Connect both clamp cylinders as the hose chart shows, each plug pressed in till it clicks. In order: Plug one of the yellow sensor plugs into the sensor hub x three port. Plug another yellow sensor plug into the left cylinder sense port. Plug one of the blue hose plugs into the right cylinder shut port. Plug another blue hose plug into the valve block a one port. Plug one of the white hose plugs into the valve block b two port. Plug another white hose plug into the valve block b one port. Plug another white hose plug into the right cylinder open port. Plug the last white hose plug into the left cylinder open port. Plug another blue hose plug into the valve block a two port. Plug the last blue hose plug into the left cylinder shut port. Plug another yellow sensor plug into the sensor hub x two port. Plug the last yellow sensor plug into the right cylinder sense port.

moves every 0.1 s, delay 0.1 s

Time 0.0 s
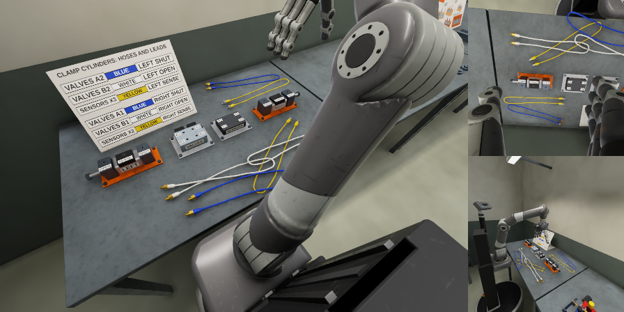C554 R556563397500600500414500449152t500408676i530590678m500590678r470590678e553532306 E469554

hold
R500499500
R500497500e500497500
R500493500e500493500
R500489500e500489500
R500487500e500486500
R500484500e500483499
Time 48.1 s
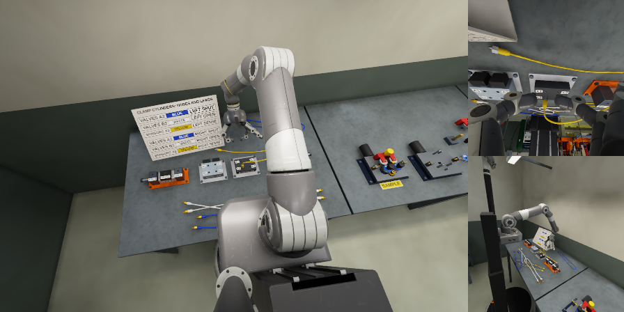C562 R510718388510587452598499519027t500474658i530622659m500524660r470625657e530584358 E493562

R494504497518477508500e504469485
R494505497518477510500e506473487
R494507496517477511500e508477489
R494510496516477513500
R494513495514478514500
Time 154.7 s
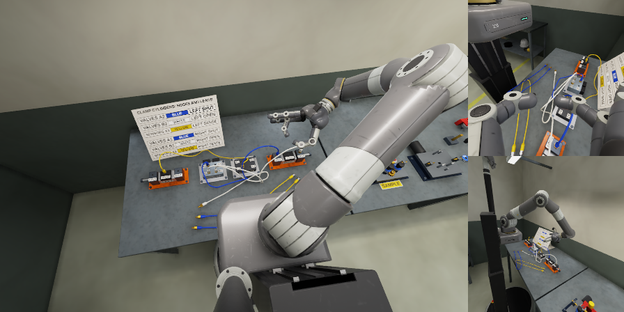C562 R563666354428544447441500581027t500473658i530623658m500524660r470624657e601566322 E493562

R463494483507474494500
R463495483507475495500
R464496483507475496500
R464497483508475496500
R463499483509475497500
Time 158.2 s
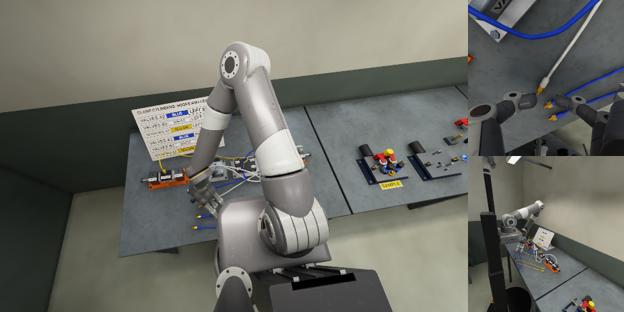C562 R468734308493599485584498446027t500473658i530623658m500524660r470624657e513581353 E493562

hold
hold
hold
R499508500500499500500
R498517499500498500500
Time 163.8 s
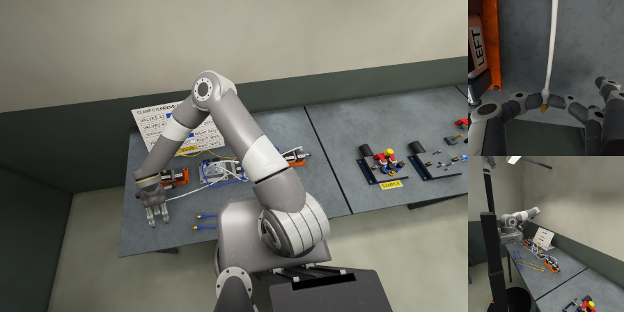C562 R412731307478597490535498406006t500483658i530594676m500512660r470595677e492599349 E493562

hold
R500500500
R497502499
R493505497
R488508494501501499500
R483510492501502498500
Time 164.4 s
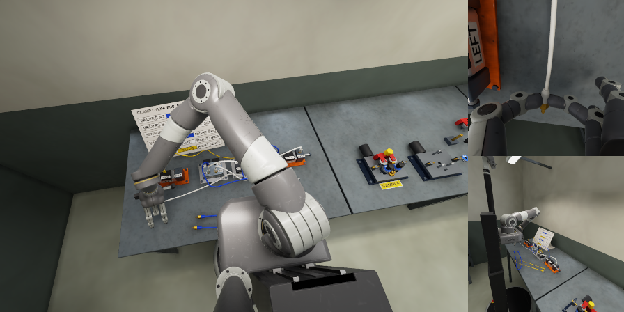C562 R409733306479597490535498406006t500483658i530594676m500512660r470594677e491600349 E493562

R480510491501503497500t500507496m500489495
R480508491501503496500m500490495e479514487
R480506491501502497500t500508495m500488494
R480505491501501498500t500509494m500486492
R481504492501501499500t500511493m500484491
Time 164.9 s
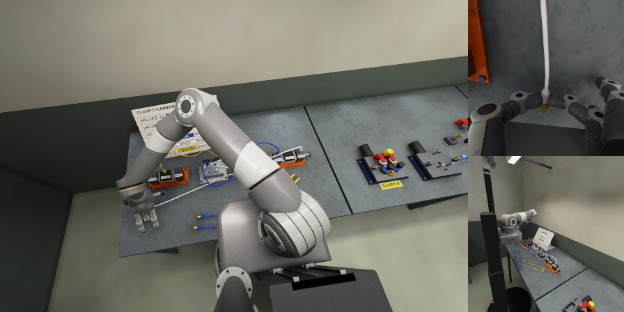C562 R399737302484598492531497405006t500483658i530594676m500512660r470594677e480607342 E493562

R484503494t500512493m500483490
R489501496t500509495i500499501m500488494r500499500
R494500497t500507496m500491496
R497500499
R499500499
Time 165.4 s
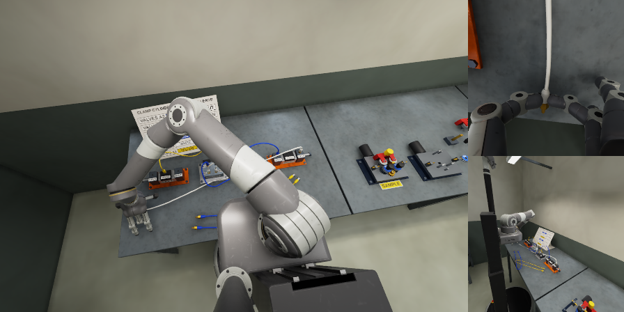C562 R392739299485599493530498405006t500483658i530594677m500512661r470593677e474610337 E493562

Ri500501500r500501500
hold
hold
R496499499
R492499497
R486498495500498500500
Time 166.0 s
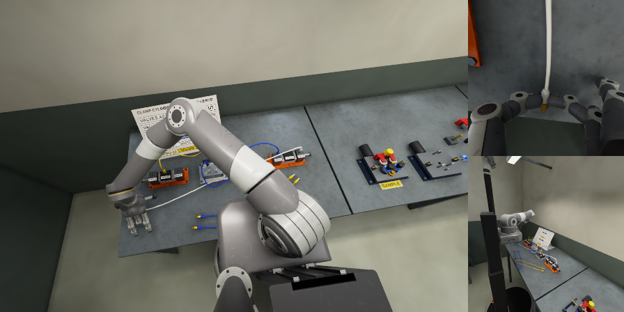C562 R391738299484599493530498405006t500483658i530595677m500512661r470594677e473610337 E493562

R482497495500497500500
R480497494500497500500
R480497494500497501500e491508491
R483498495e492508492
R486498496e492507492
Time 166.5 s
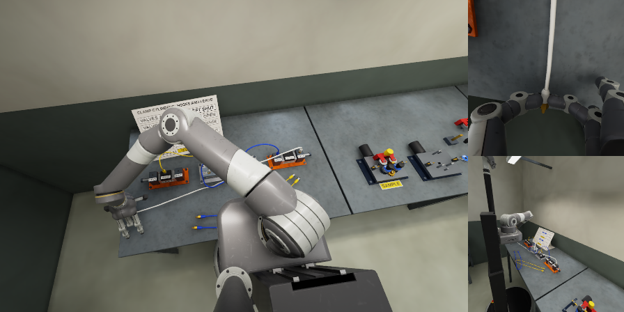C562 R381737296485598492535498406006t500483658i530595677m500512661r470594677e469613332 E493562

R489498497
R493498498
R497499498
hold
hold
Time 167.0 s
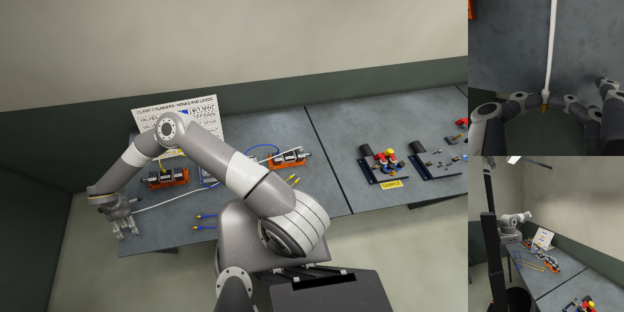C562 R377736295484598492535498406006t500483658i530595677m500512661r470594677e466614330 E493562

hold
R500488501
R500474502501500499500
R503458508502498497500i500500499m500489494
R508451515503495493500t500509495m500487493e505470502
R512456525506491484500t500510494m500485492
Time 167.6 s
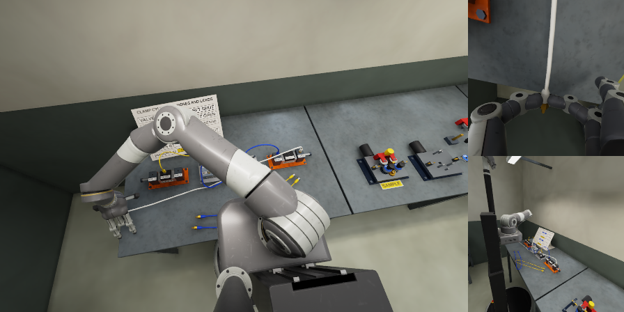C562 R378726296486599493536499407006t500483658i530594677m500512661r470594677e467606330 E493562

R515468532510487477500t500511493m500483490
R515479532512484475500t500512492m500482489
R515486531514484474500t500513491m500480487
R516491531517484475500m500480488
R516494531518484477500
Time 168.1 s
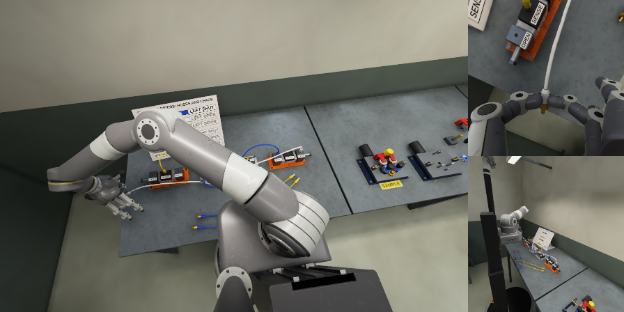C562 R386711311518598509555497416005t500483658i530595676m500512660r470594677e459600317 E493562

R515496531520484478500t500513492
R515498531521484479500
R516499530522484480500
R516500531524484481500
R516502531525483483500e491523475
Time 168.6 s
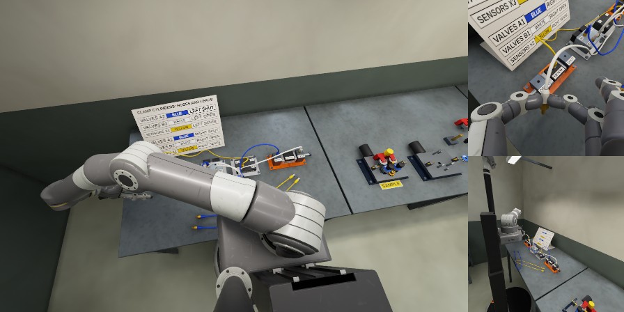C562 R395708329546575548576495435005t500483658i530595676m500512660r470594677e448608296 E493562

R515506530524483485500
R512517524518488489500
R509526516512493493500
R505526509506496497500t500512493i500499501m500482490
R502520503502498499500t500511493m500484491r500499500
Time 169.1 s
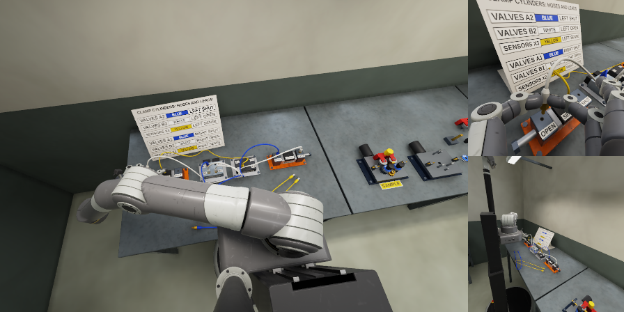C562 R402714346543536582589493456005t500483658i530595676m500512660r470594677e445622287 E493562

R501510501m500483490
Rt500508495i500499501m500488493r500499500
Rt500506496i500499500m500491495
hold
Ri500500499r500501500
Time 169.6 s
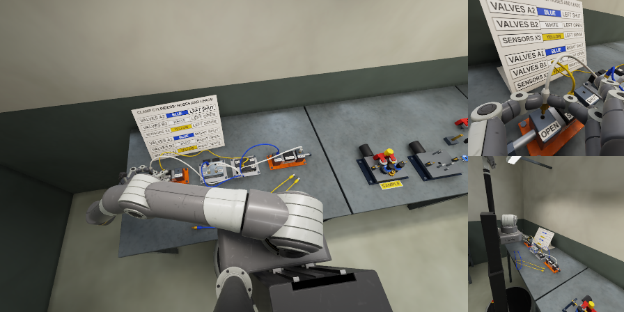C562 R403720347542534584590493457006t500483658i530593677m500512660r470593677e445628285 E493562

hold
hold
hold
hold
R500504499501500500500
R500507498
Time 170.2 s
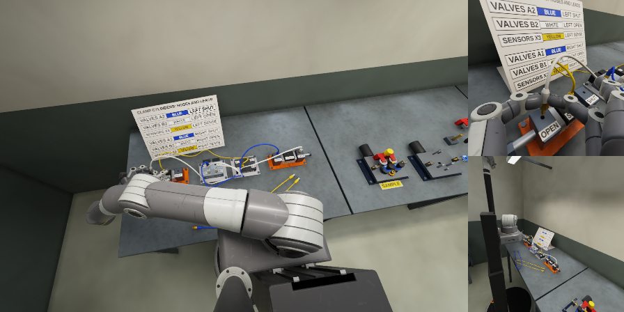C562 R403720347542535584590493457006t500483658i530593676m500512660r470594677e445628286 E493562

R500508498
R499505500
R501506500
R500505499
R499503498
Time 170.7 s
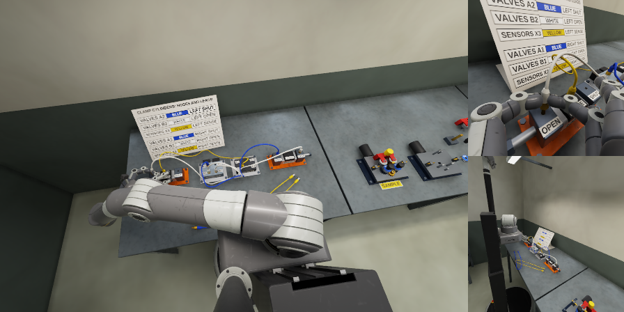C562 R403724346543534584590494457006t500483658i530593676m500512660r470594677e446633284 E493562

R499502496t500508496i500501500m500488494r500501499
R498502495t500509495m500486493
R498502494t500510494m500484491
R498502494t500511493m500482490
R498502494t500513492m500480488
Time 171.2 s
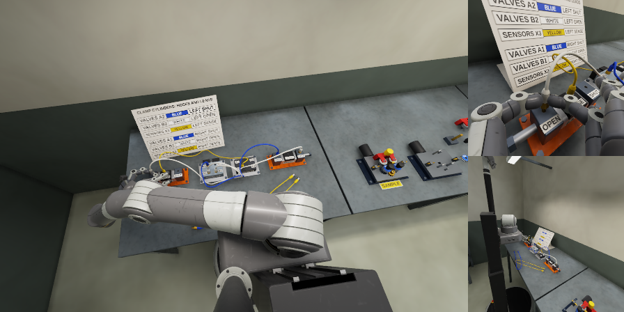C562 R402723345542534584590494457006t500483658i530595676m500512660r470595676e445634283 E493562

R498503493m500480487
R497503493t500514491
hold
hold
R499502495
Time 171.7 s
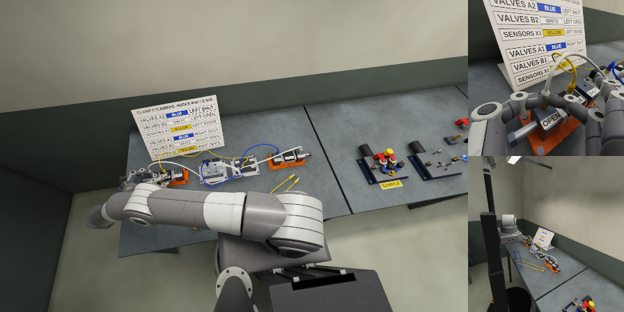C562 R401724344543533584590494457006t500483659i530594676m500512661r470595676e445635282 E493562

hold
hold
hold
hold
hold
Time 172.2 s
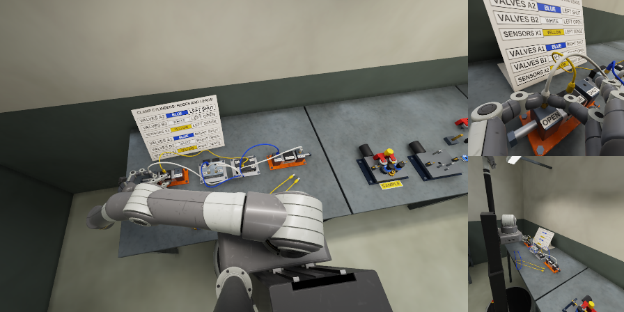C562 R401724344543533584590494457006t500483659i530594676m500512661r470595676e445635282 E493562

hold
R499502496
R499503496
R499504496
R499506496
R499507496
R499508496
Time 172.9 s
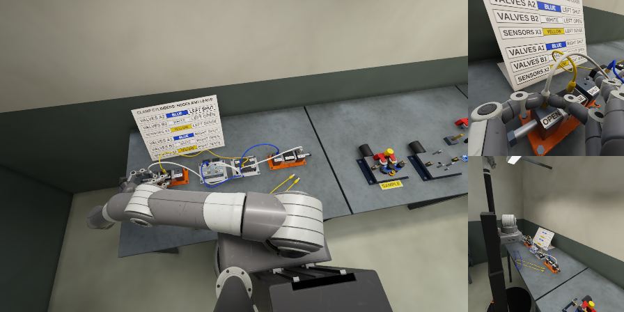C562 R401725344543533584590494457006t500483659i530594676m500512661r470595676e446636281 E493562

R499509496
R499511496
R499512496
R499511497499499500500
R499513497
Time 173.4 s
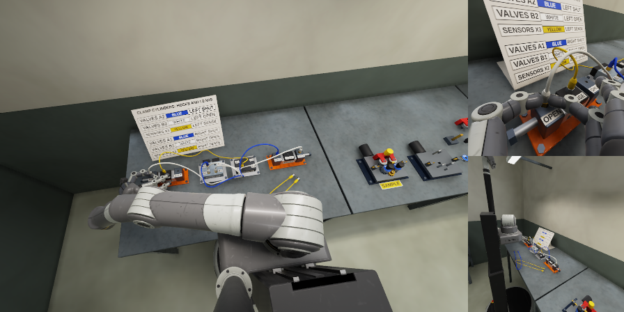C562 R401726344542533584590495457007t500483659i530594676m500513661r470595676e446639281 E493562

R499515496
hold
R497502501500500500500
hold
hold
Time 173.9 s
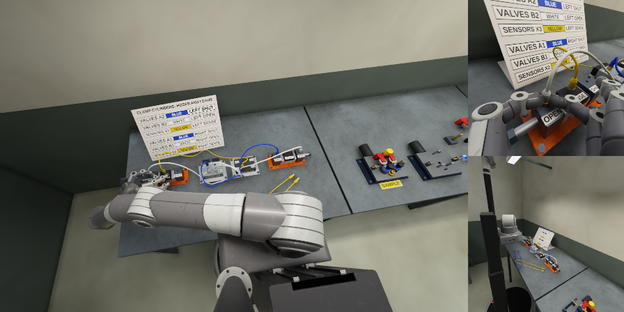C562 R401726344542533584590495457007t500484659i530594676m500514660r470595676e446639281 E493562

R498502500
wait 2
Rt500512492
Rt500506496m500489495
R498503500t500499500m500499500
Rt500498500m500501500
